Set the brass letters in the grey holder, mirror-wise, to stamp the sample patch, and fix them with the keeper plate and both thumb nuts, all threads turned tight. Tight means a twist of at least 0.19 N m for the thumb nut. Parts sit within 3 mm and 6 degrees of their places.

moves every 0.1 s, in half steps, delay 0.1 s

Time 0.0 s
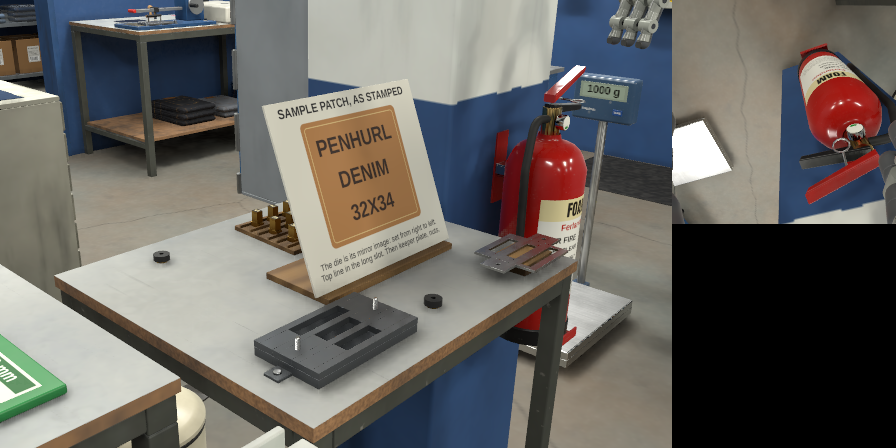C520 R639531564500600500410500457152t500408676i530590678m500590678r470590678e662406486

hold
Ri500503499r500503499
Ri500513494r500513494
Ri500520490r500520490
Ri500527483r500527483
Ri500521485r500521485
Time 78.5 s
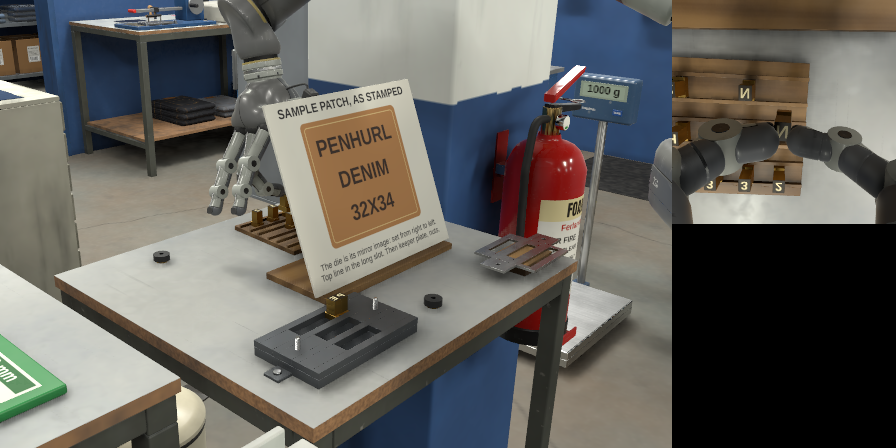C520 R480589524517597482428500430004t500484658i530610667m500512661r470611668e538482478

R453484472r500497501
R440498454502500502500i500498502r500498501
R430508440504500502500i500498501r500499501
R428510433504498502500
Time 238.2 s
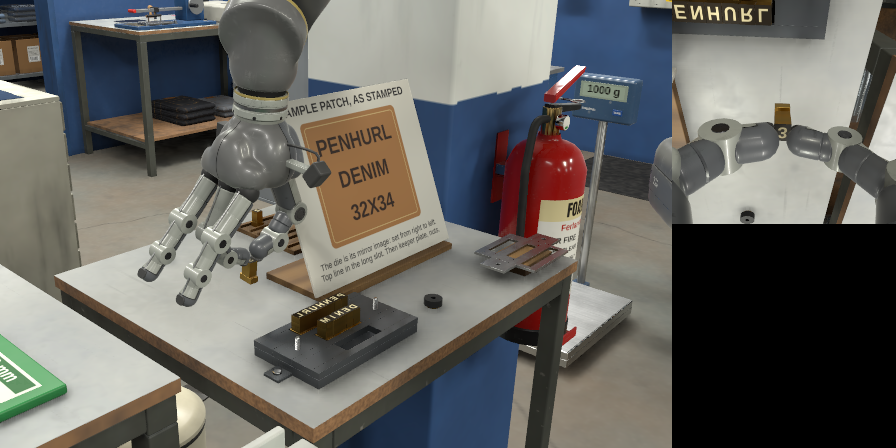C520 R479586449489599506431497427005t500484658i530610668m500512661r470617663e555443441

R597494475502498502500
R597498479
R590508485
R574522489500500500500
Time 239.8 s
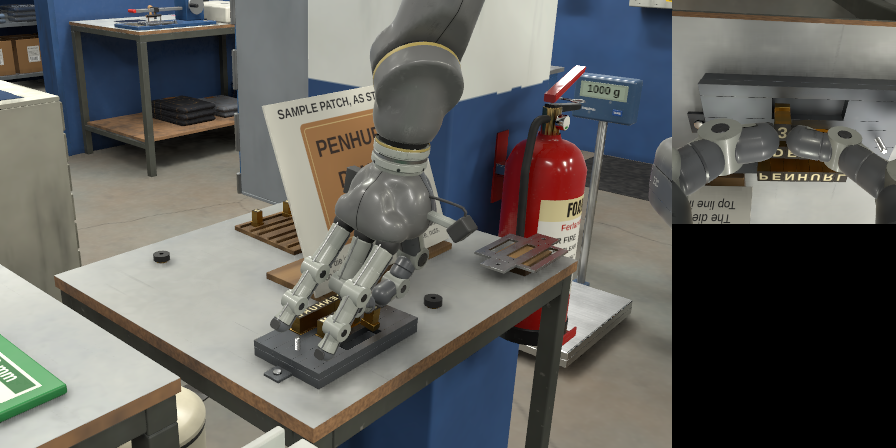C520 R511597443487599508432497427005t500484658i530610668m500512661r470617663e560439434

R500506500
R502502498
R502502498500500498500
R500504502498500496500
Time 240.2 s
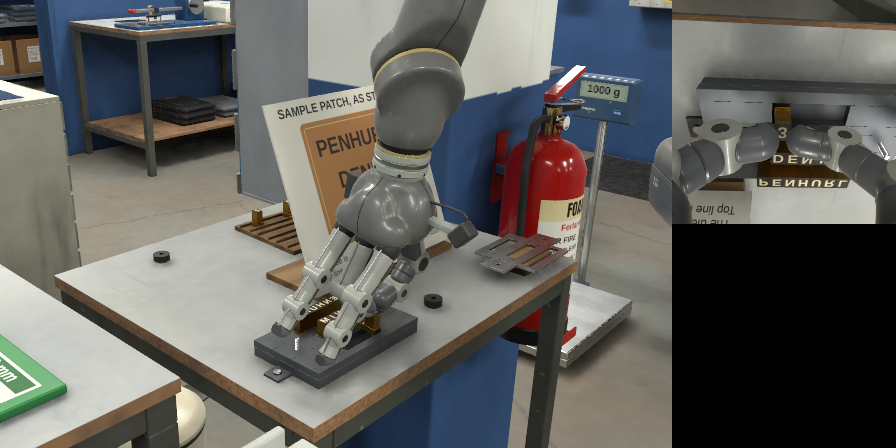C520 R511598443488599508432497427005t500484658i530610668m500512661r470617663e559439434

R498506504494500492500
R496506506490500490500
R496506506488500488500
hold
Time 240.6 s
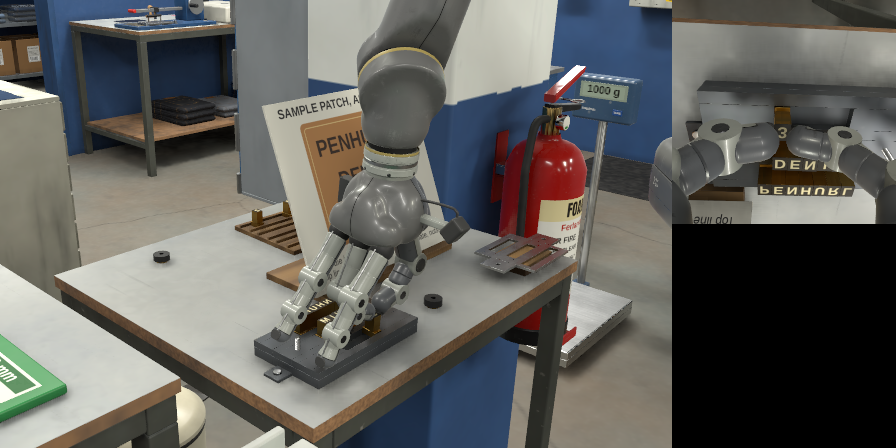C520 R511600444495600501432498427005t500484658i530610668m500512661r470617663e557442443

hold
R500500498
hold
Rt500501499m500497498r500499501
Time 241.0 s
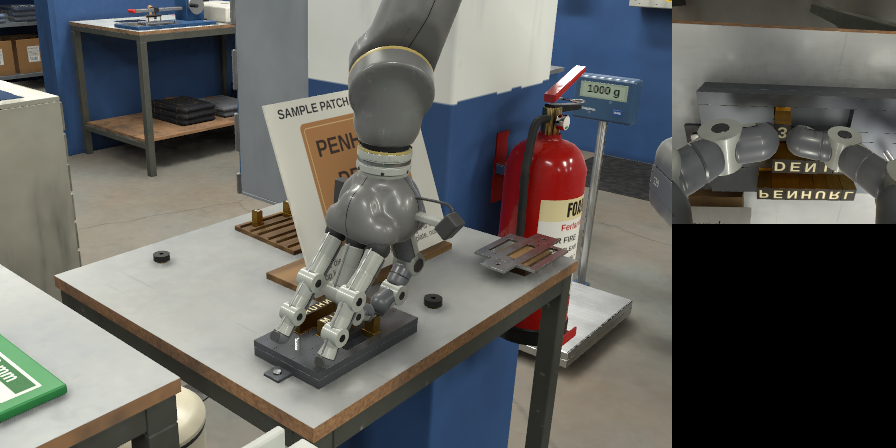C520 R511600444496600500432497427005t500484658i530610668m500512661r470617663e557442444

Rt500501500m500499500r500499500
Rt500499500m500501500r500501500
Rt500498500m500503500r500501499
Rt500496500m500504500r500500501
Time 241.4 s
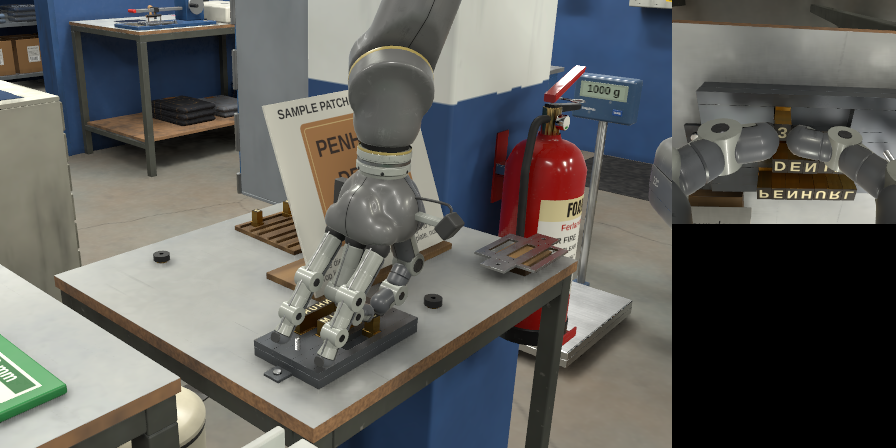C520 R511600444496600500432497427006t500484658i530610668m500513661r470617664e557442444

Rt500497500i500502499m500504500r500501499
Ri500508494r500504497
Ri500510492r500505495
Ri500510492r500508493
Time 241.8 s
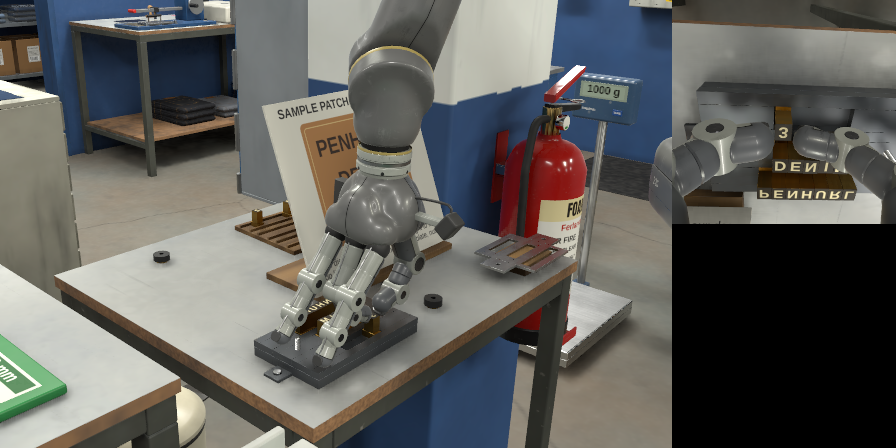C520 R511600444496600500432497427012t500481658i530617663m500517661r470618663e557442444

R500498500r500505496
R498492500i500504497r500504497
R494476502i500502498r500505496
R482462503i500501499
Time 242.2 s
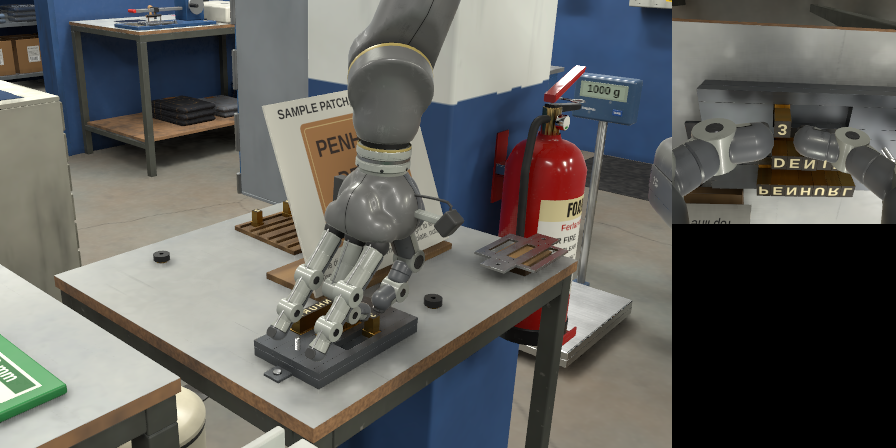C520 R510598444496600500432497427013t500481658i530624658m500517661r470622660e559441444

R454468506m500500499r500503497
R426482509500500498500
R404494511
R394500516500502498500
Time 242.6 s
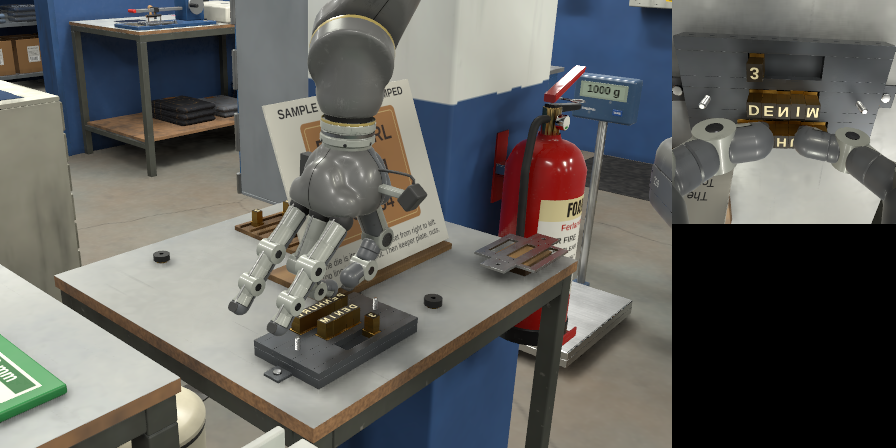C520 R495593446496600500432498427013t500481658i530624657m500517660r470625657e555443446

R397504524
R397506532
R401504542
R410502553500502500500
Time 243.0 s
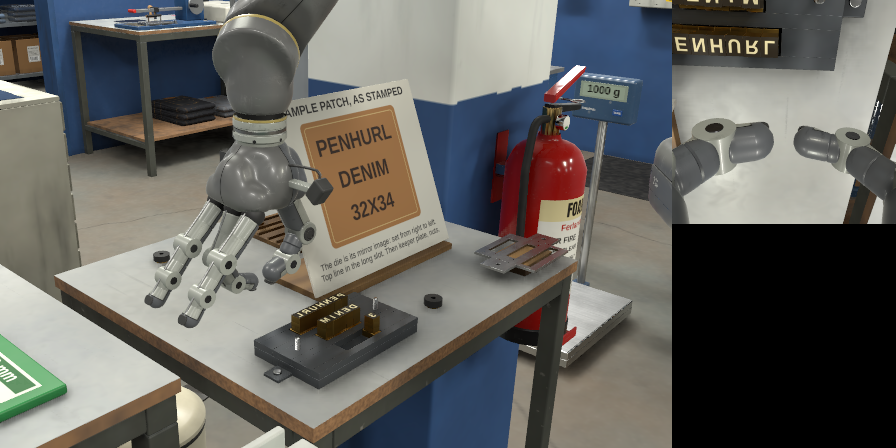C520 R472594453498600500431499427013t500481658i530624657m500517660r470625657e544455450

R418502567
R429504579
R441502590
R451502596500502502500
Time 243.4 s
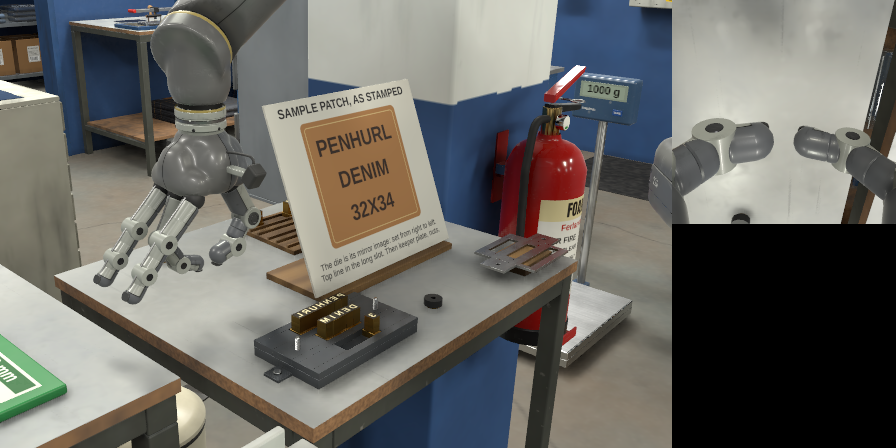C520 R456594470499600500431499428013t500481658i530624657m500517660r470625657e536467458

R464502601
R476502605
R490500606500502500500
R504498606
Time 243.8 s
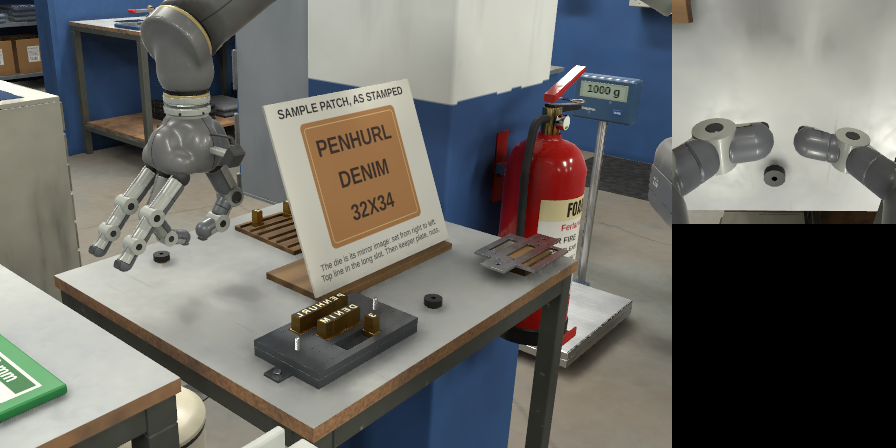C520 R451594493499600500430499429013t500481658i530624657m500517660r470625657e534477468

R516496604
R526492603
R536488601502502500500
R543488597
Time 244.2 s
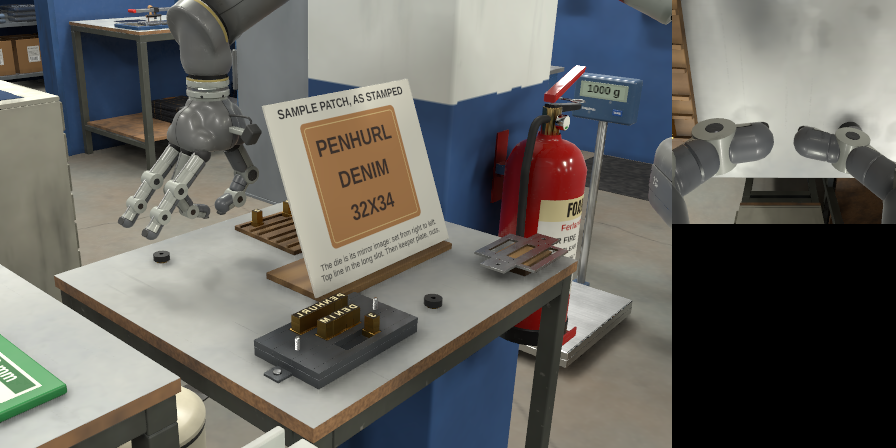C520 R456593516499600500429499430013t500481658i530624657m500517660r470625657e538482478

R545492588
R545496578
R536510561500502498500
R526526543
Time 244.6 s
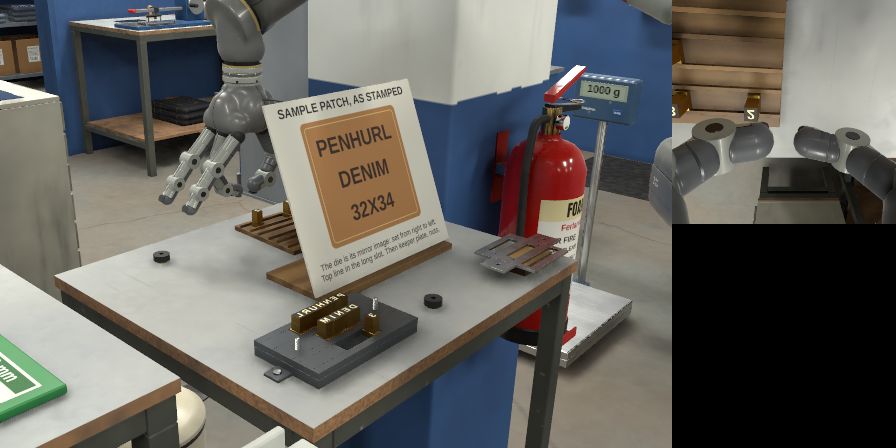C520 R466592534499600500428499430013t500481658i530624657m500517660r470625657e543483485

R513534524
R504530508
R500516500
hold
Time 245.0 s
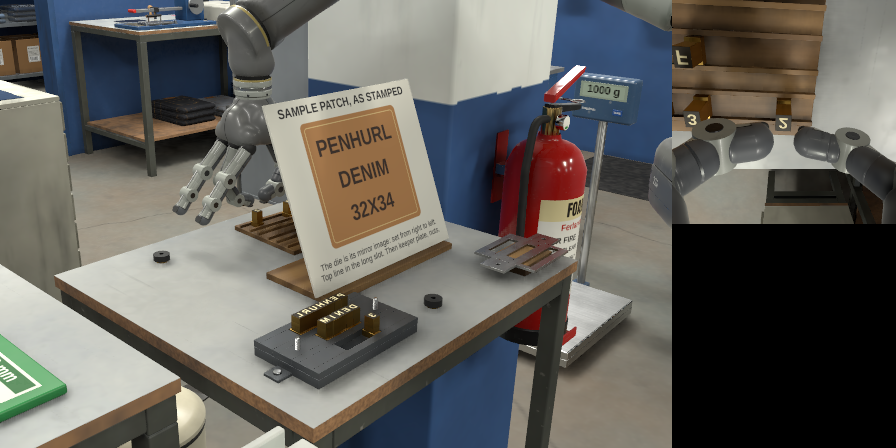C520 R468598537500600500428500430013t500481658i530624657m500517660r470625657e542487488

hold
R500500500
R500502500
R500508500
R500512498
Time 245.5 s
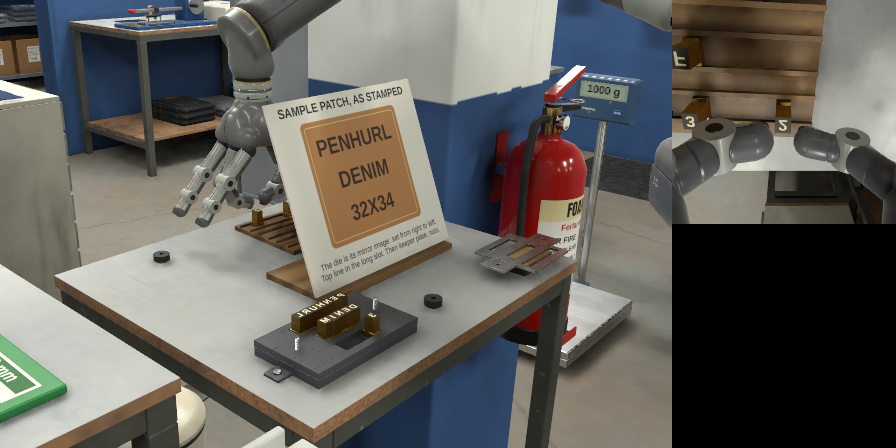C520 R468599537500600500428500430013t500481658i530624657m500517660r470625657e542488488

R500512498
R500508500
R500504500
hold
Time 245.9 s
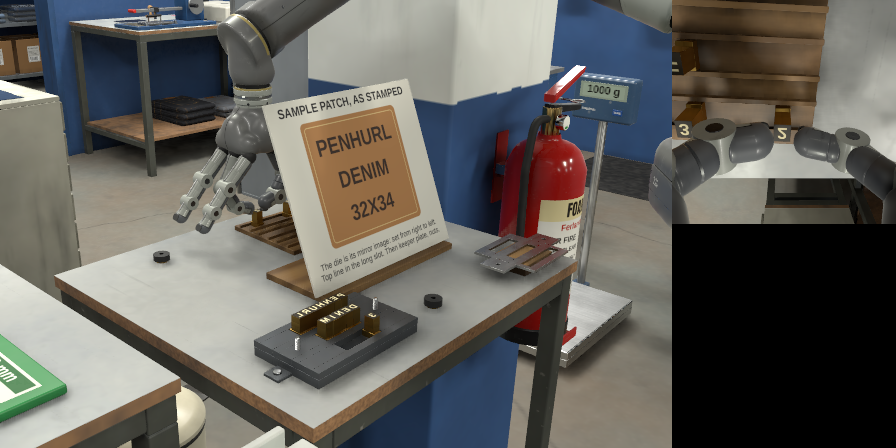C520 R468601537500600500428500430013t500481658i530624657m500517660r470625657e542489488

hold
Rt500505500m500495500
hold
Rt500505500m500495500
Rt500504500m500495500
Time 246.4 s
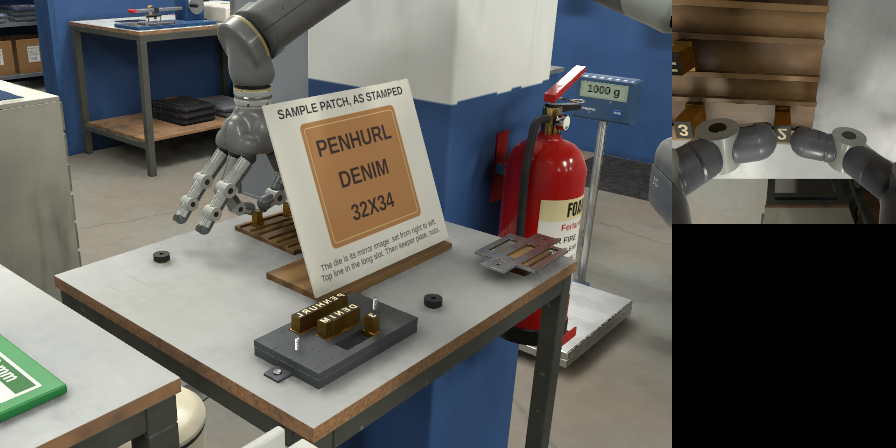C520 R468601537500600500428500430005t500484658i530624657m500513660r470625657e542489488

Rt500500499m500499499
Rt500501498i500496503m500497498r500495504
Ri500493506r500493506
Rt500502499i500493506m500496499r500492506
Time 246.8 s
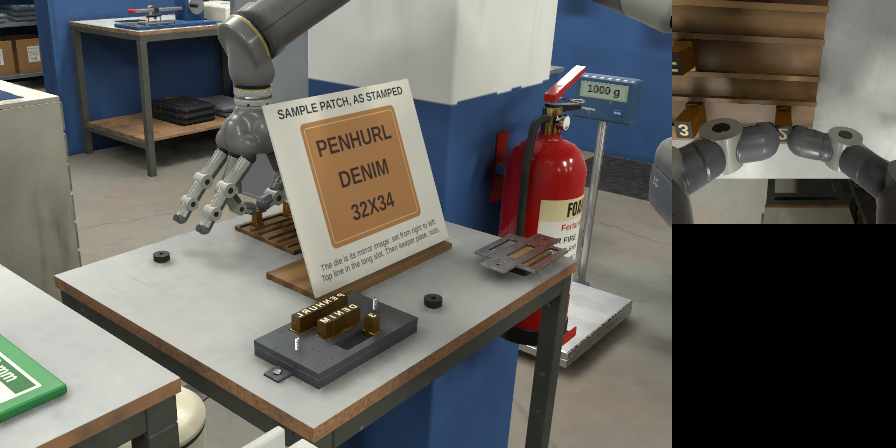C520 R468601537500600500428500430005t500484658i530622659m500512660r470622659e542489488

Ri500494505m500496498r500493505
Ri500493505r500493505
hold
R500498500
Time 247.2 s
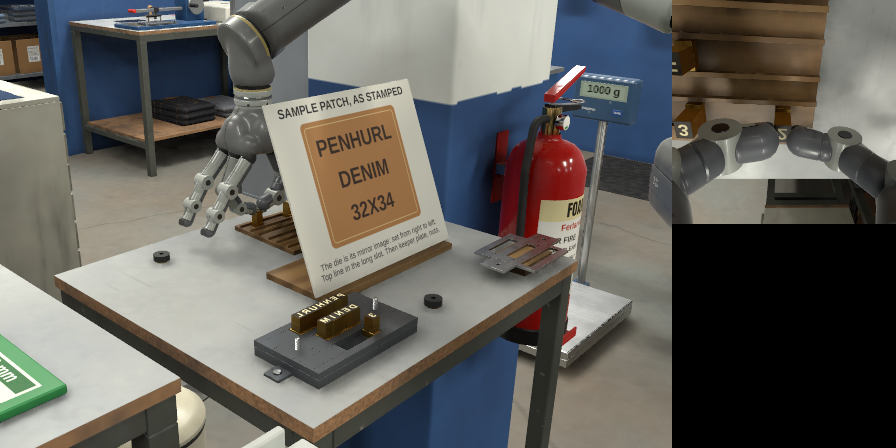C520 R468601537500600500428500430005t500484658i530614666m500512660r470613666e542489488

R500496500
R500496500
R500492500
R500484500
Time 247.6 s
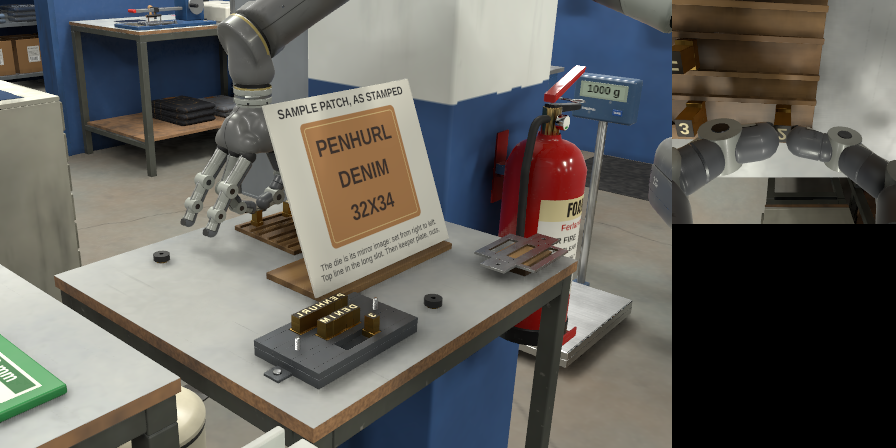C520 R468601537500600500428500430005t500484658i530612667m500512660r470612667e542488488

R500474500i500499501r500499501
R500466500
R500462500
R500460500
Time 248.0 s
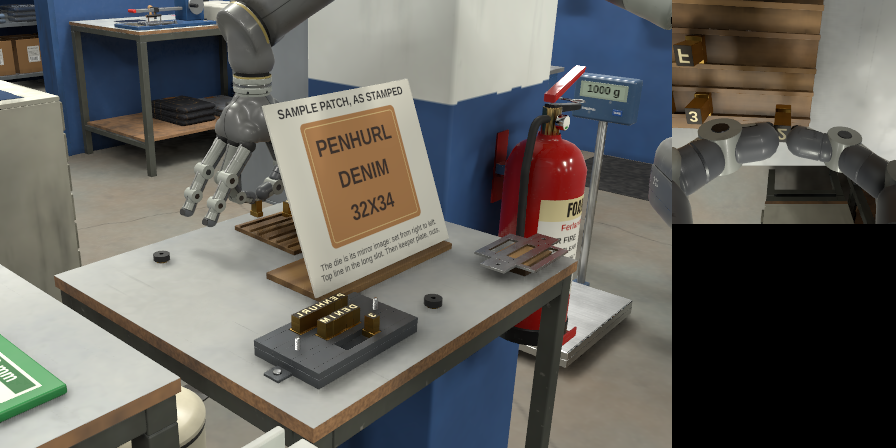C520 R468594537500600500428500430005t500484658i530611668m500512660r470611668e543484487

R502468500
hold
R500498500
hold
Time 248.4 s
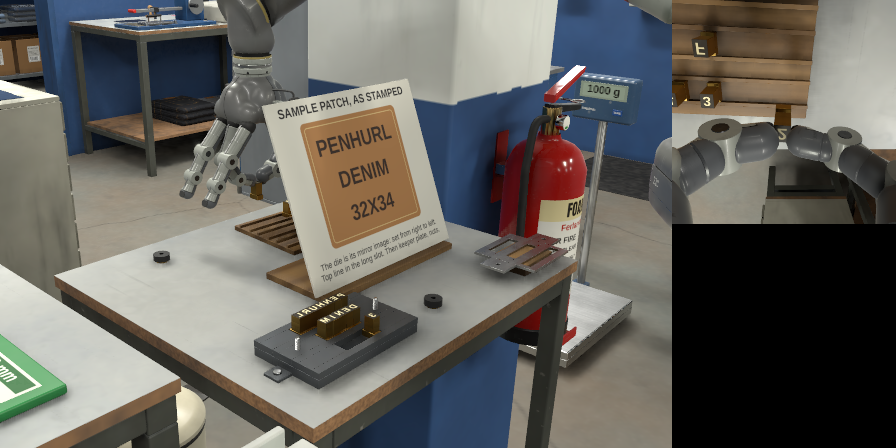C520 R468589537500600500428500430005t500484658i530611668m500512660r470611668e544482486

hold
R492486490t500503498i500499500r500499500
R483476477i500498501r500498501
R468482455502500500500
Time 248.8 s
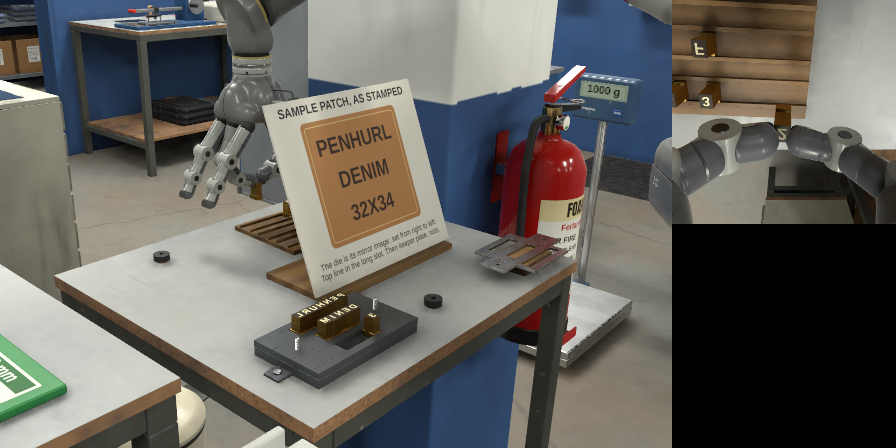C520 R466587535500600500428500430005t500484658i530610668m500512660r470610668e543481485

R458496439502500502500i500499501
R447504426502498502500
R447506418502498502500
R451508412504500502500
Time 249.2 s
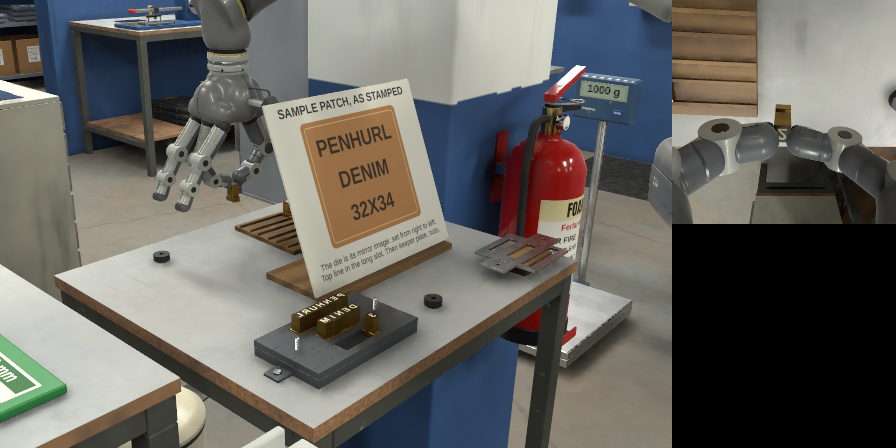C520 R456587521499600501429500430005t500484658i530609669m500512660r470609669e538480477

R459506407
R469504403502498502500
R480502401502498504500
R496500398
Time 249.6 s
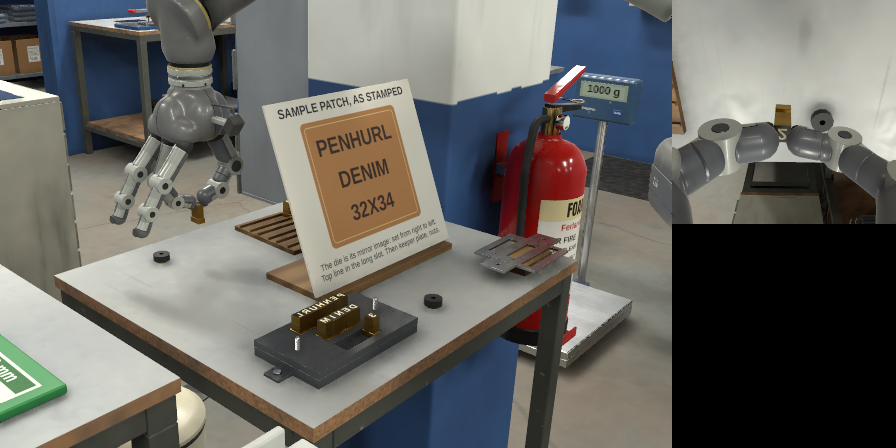C520 R448588500498600504429501430005t500484658i530609669m500512660r470609669e534476466

R508498398502498502500
R522498399502498502500e515452459
R533498403502498502500
R545496410
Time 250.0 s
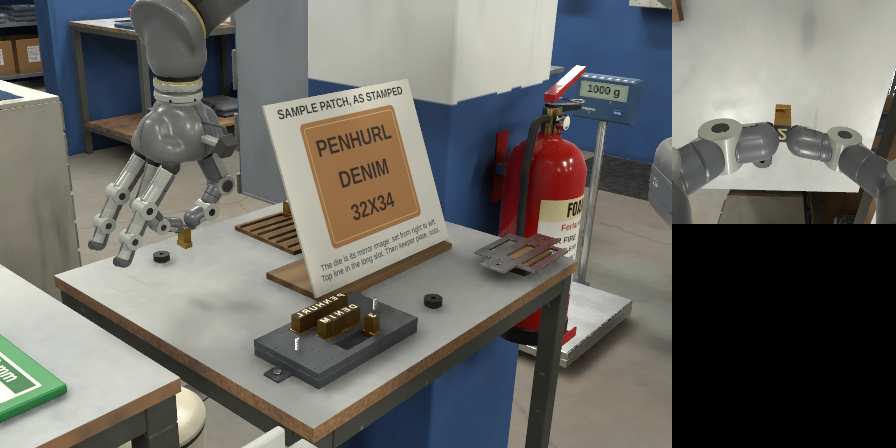C520 R450588477496600506430501429005t500484658i530609669m500512660r470609669e537466456

R555496414502500502500
R565496420
R574496429502498500500
R582494441502498500500
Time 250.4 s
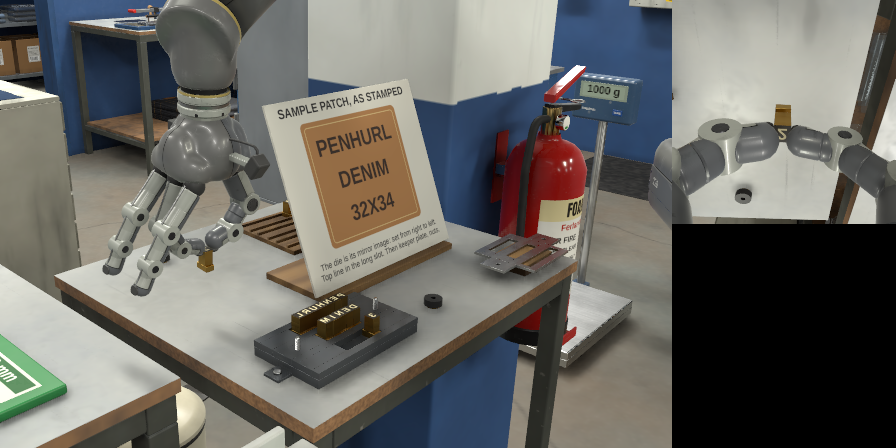C520 R463588459494600508430501429005t500484658i530609669m500512660r470609669e544454447

R588492447
R590490453500498502500
R593490461502498502500
R597492467
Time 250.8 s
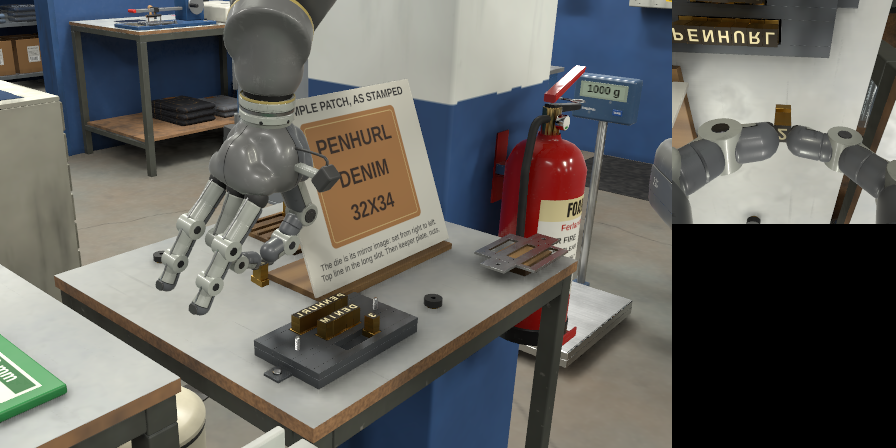C520 R483586447492599509431501427005t500484658i530609669m500512660r470609669e556442439

R595498471502500500500
R587508477
R575520481502498500500
R550536488
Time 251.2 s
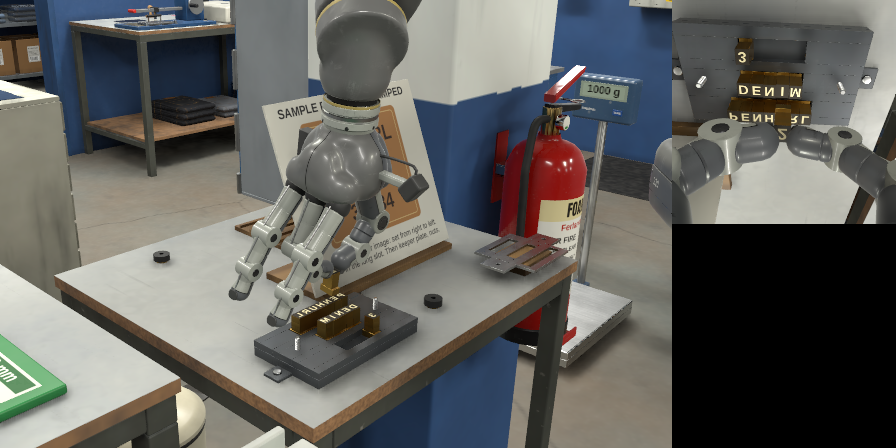C520 R503586441490599511431501427005t500484658i530609669m500512660r470609669e565436434

R526546497
R510544502
R504532502500500498500
R502516500
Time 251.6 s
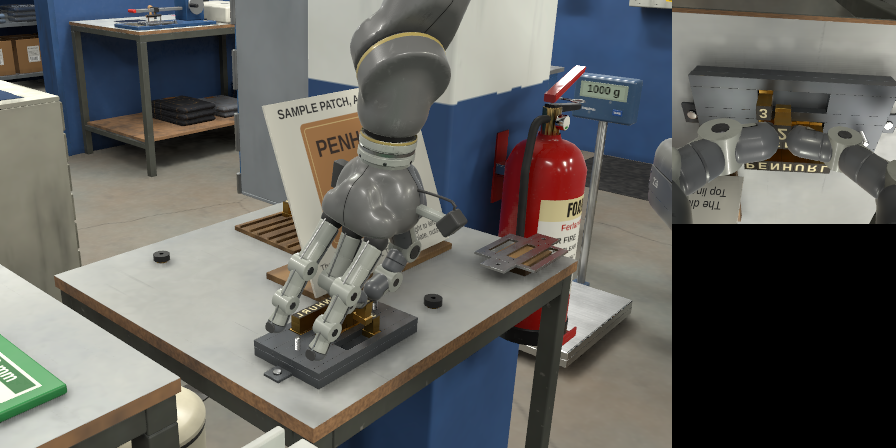C520 R508596440491599511432502427005t500484658i530609669m500512660r470609669e559439433

hold
hold
hold
R500500500
R500504502500500502500
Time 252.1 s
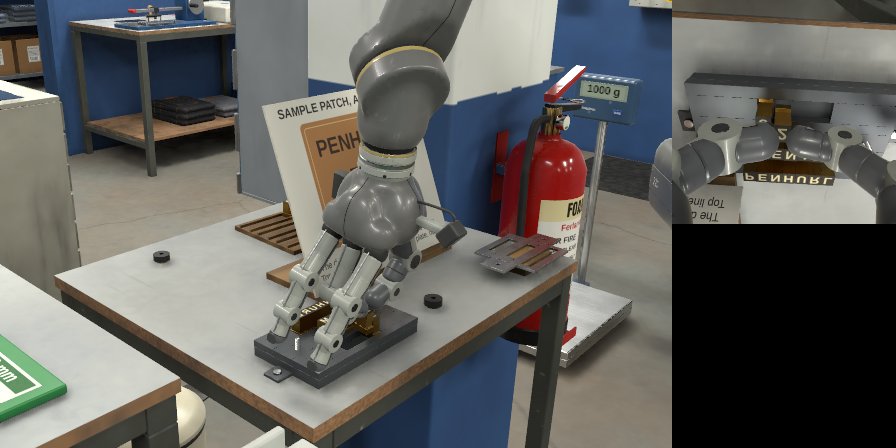C520 R509597440491599511432502427005t500484658i530609669m500512660r470609669e558440432

R502506502
R502506500
hold
R502502498
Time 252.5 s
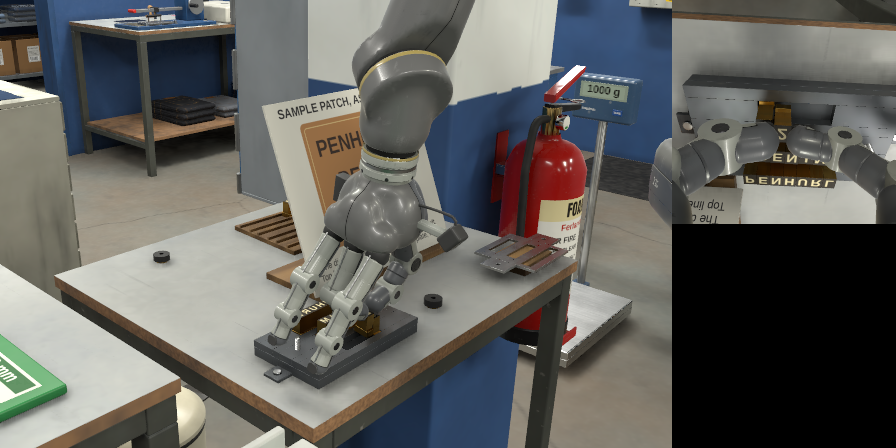C520 R509598440490599511432501427005t500484658i530609669m500512660r470609669e557440432

R502502500498500498500
R500504502494500496500
R498506506492500492500
R498506508490500488500
